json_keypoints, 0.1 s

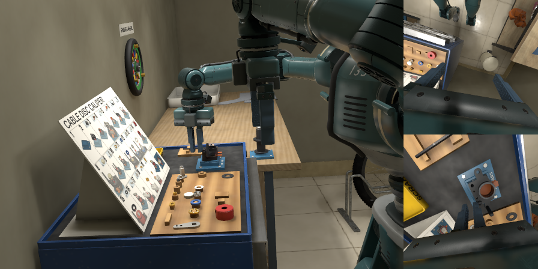R 456 -394 64, 1 0 -100, -96 29 -1, 12. L 326 184 263, 0 0 -100, 0 100 0, 110. Base. Camera 420 953 466, 1 -97 -26, -100 1 -8
{"right": {"points": [455.6, -394.3, 183.6, 471.7, -398.8, 63.7, 440.8, -389.6, 63.5]}, "left": {"points": [326.1, 183.9, 383.1, 326.2, 248.9, 263.1, 326.2, 118.9, 263.1]}, "base": [0.0, 0.0, 0.000]}

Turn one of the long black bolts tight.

{"right": {"points": [451.8, -408.6, 182.6, 467.5, -413.4, 62.6, 436.0, -404.0, 62.6]}, "left": {"points": [325.7, 183.5, 383.4, 325.9, 248.6, 263.4, 325.9, 118.6, 263.4]}}
